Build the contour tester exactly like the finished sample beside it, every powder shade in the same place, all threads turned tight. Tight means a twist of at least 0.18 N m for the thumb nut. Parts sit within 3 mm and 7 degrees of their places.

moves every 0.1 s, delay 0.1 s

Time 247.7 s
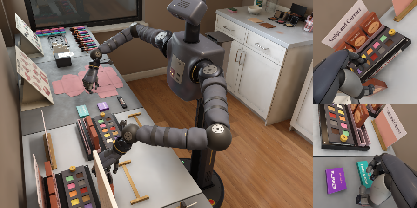C534 R409728614500600500472500404021t517522607i517572608m506544574r490540566l479539560e471658688 L454720445500600500597500523043t515482625i524424625m506424626r490460566l479461559e555662435

L508511480500501500500
L504508491
hold
hold
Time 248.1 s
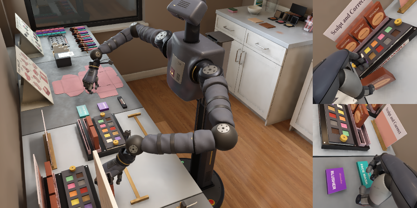C534 R409728614500600500472500404021t517522607i517572608m506544574r490540566l479539560e471658688 L458724437500600500598500521043t515482625i524424625m506424626r490460566l479461559e560661434

hold
hold
L499510500
L499520500
L499522501
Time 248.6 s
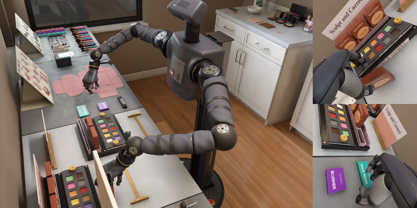C534 R409728615500600500472500404021t517522607i517572608m506544574r490540566l479539560e471658688 L457727437500600500598500521043t515482625i524424625m506424626r490460566l479461559e560661434

L499518500
L500510500
L501503500
hold
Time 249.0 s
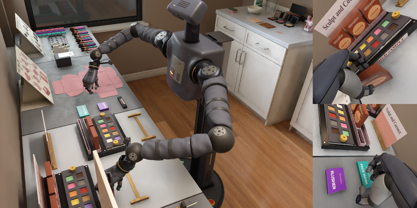C534 R409728614500600500472500404021t517522607i517572608m506544574r490540566l479539560e471658688 L457733437500600500598500521043t515482625i524424625m506424626r490460566l479461559e558664435

L500500500
Lt500495500i500504500m500505500
Lt500487500i500512500m500513500
Lm500513500
Lt500488500i500512500m500511500
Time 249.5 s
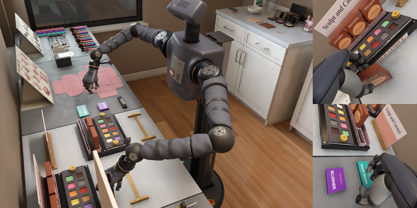C534 R409728614500600500472500404021t517522607i517572608m506544574r490540566l479539560e471658688 L457733437500600500598500521032t515477625i524429625m506430626r490460566l479461559e558664435

Lt500496500i500505500
Lt500498499i500501500m500503499
Lt501493498i499501499m499504498r500500499l500500499
Lt501489496i499503498m499505497r500500497l500500497
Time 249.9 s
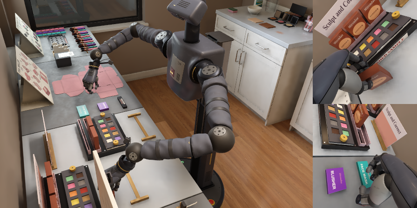C534 R409728615500600500472500404021t517522607i517572608m506544574r490540566l479539560e471658688 L457733437500600500598500521019t515471626i524437626m507438627r490460566l479461559e558664435

hold
Lt501489497i499505499m500506498r500500497l501500497
Lt500490498r500500497
Lr500500497l500500498
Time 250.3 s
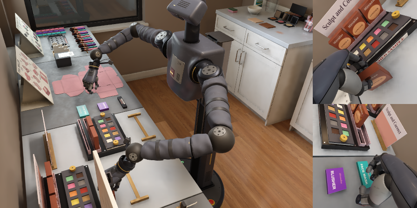C534 R409728614500600500472500404021t517522607i517572608m506544574r490540566l479539560e471658688 L457733437500600500598500521018t515470624i524437625m506438626r490460563l479461557e558664435

hold
L501498501r500500497l500500498
L506489504
L513478509r500499498l500499498
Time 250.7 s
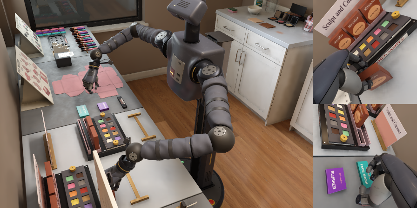C534 R409728614500600500472500404021t517522607i517572608m506544574r490540566l479539560e471658688 L457733438500600500598500521018t515470625i523437625m506438626r491460559l479460554e558664435

L522469517500499500500
L528464525500498500500
L527464532r499499499l500499499
L523466537500498500500
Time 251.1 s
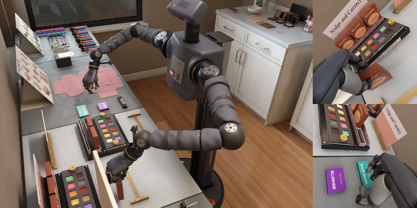C534 R409728614500600500472500404021t517522607i517572608m506544574r490540566l479539560e471658688 L464723443500600500597500522018t515470625i523437625m506438626r491459557l479460552e568659434

L517469542
L512472546500499499500r500498499
L508475548500498499500e483496498
L504478550500498499500e471498498
